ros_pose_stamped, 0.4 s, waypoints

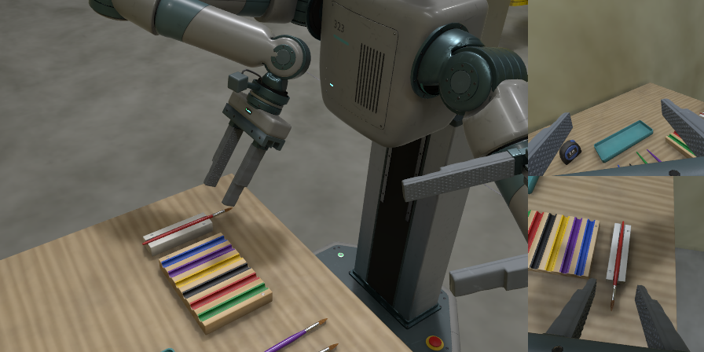R 460 39 923, 54 0 -84, 0 -100 0, 56. L 456 487 1165, 87 -44 -22, -46 -89 -4, 128. Camera 818 734 1536, -44 -67 -60, -84 54 0
right_pose: {position: {x: 0.4596, y: 0.0394, z: 0.9233}, orientation: {x: -0.960, y: -0.001, z: -0.280, w: 0.002}}
right_gripper: {position: 0.0562}
left_pose: {position: {x: 0.4555, y: 0.4872, z: 1.1653}, orientation: {x: 0.755, y: -0.195, z: 0.612, w: 0.135}}
left_gripper: {position: 0.1280}

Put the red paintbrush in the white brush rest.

right_pose: {position: {x: 0.4415, y: 0.0402, z: 0.9824}, orientation: {x: -0.945, y: -0.002, z: -0.326, w: 0.001}}
right_gripper: {position: 0.0617}
left_pose: {position: {x: 0.4549, y: 0.4876, z: 1.1653}, orientation: {x: 0.755, y: -0.195, z: 0.612, w: 0.134}}
